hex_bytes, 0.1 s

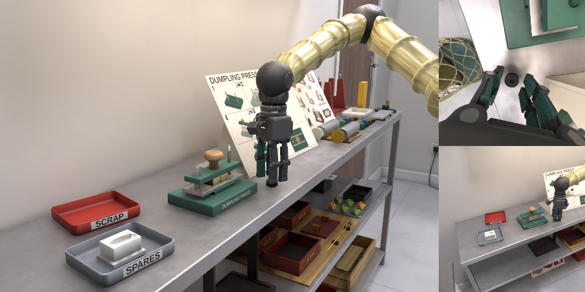R 129 334 977, 0 100 -1, -45 1 89, 42. Camera 373, 0 26 97, 100 1 0

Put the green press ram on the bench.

83E7F175C7C383A869A07
